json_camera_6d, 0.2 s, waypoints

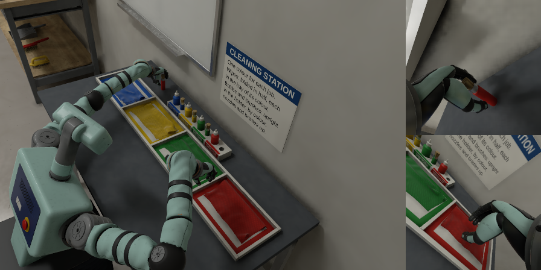R 4 162 1158, -1 70 71, 81 -41 42, 27, tips 13 19 104, 18 59 105, 3 59 105. L -219 -296 1776, 10 53 84, -55 73 -40, 47, tips 13 -10 104, 18 -69 105, 4 -69 105. Base. Camera 1066, 7 -73 -68
{"right": {"position": [0.004, 0.162, 1.158], "rotation": [-0.583, -0.586, 0.563, 0.813, -0.408, 0.416], "gripper": 0.027, "thumb": [0.013, 0.019, 0.104], "index": [0.018, 0.059, 0.105], "middle": [0.003, 0.059, 0.105]}, "left": {"position": [-0.219, -0.296, 1.776], "rotation": [0.826, 0.425, -0.371, -0.555, 0.731, -0.398], "gripper": 0.047, "thumb": [0.013, -0.010, 0.104], "index": [0.018, -0.069, 0.105], "middle": [0.004, -0.069, 0.105]}, "base": [0.000, 0.000, 0.000]}

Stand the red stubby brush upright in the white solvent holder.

{"right": {"position": [0.004, 0.162, 1.158], "rotation": [-0.582, -0.587, 0.562, 0.813, -0.407, 0.417], "gripper": 0.027, "thumb": [0.013, 0.019, 0.104], "index": [0.018, 0.059, 0.105], "middle": [0.003, 0.059, 0.105]}, "left": {"position": [-0.219, -0.294, 1.777], "rotation": [0.825, 0.425, -0.372, -0.555, 0.731, -0.398], "gripper": 0.047, "thumb": [0.013, -0.009, 0.104], "index": [0.018, -0.069, 0.105], "middle": [0.004, -0.069, 0.105]}, "base": [0.000, 0.000, 0.000]}
